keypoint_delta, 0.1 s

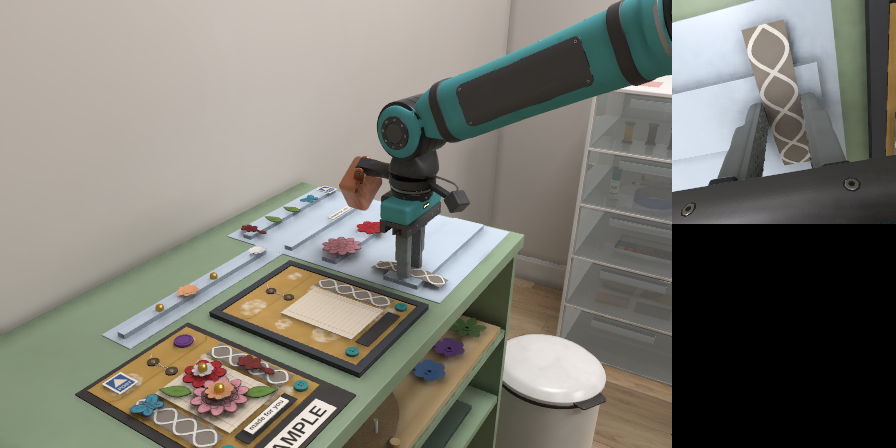R 107 480 883, 0 100 0, -56 0 -83, 28. Camera 494, -1 42 91, 100 2 0

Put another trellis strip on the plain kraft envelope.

R498490498497499495504499505
